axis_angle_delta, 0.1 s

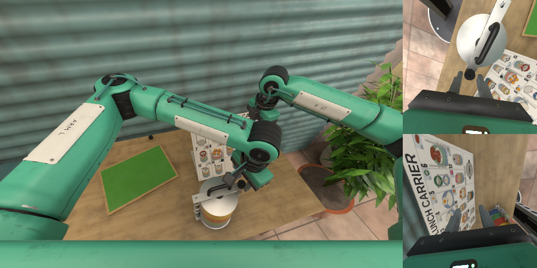R 547 -215 282, 0 0 -100, -93 -38 0, 43. L 342 -135 256, 1 0 -100, 88 48 1, 35. Base. Head 0 48. Camera 135 -2 717, 67 0 -74, 0 -100 0

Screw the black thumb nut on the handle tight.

right position: 0.0 0.0 0.0; rotation: -0.99 0.10 -0.03 0.1
left position: -0.1 0.0 -0.1; rotation: -0.02 0.00 1.00 27.0
base: 0.0 0.0 0.0
